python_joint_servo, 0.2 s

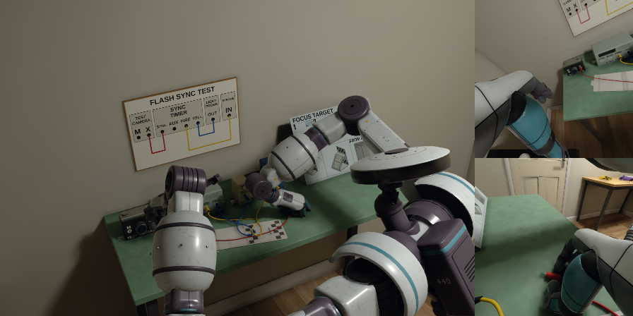R joints 143 27 -125 102 -72 106 49, 654 -211 -1, 21 -41 -89, -89 -46 0, 11, tips 25 36 133, 26 80 135, 8 54 93. L joints 111 79 -36 120 85 -97 37, 591 424 326, 0 0 -100, -100 0 0, 119, tips 22 14 152, 30 -130 154, 6 -130 154. Torso joints 293. Base. Camera -294 1024 1162, 62 -61 -50, -72 -69 -6
right.servo_j([2.495, 0.468, -2.175, 1.788, -1.259, 1.845, 0.855])
right.gripper.move(0.011)
right.move_thumb(0.025, 0.036, 0.133)
right.move_index(0.026, 0.080, 0.135)
right.move_middle(0.008, 0.054, 0.093)
left.servo_j([1.943, 1.385, -0.622, 2.102, 1.477, -1.697, 0.639])
left.gripper.move(0.119)
left.move_thumb(0.022, 0.014, 0.152)
left.move_index(0.030, -0.130, 0.154)
left.move_middle(0.006, -0.130, 0.154)
torso.move(0.293)
base.move(0.000, 0.000, 0.000)

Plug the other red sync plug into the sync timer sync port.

right.servo_j([2.489, 0.466, -2.178, 1.784, -1.261, 1.844, 0.852])
right.gripper.move(0.005)
right.move_thumb(0.024, 0.040, 0.134)
right.move_index(0.027, 0.075, 0.135)
right.move_middle(0.008, 0.054, 0.092)
left.servo_j([1.944, 1.383, -0.623, 2.101, 1.476, -1.699, 0.639])
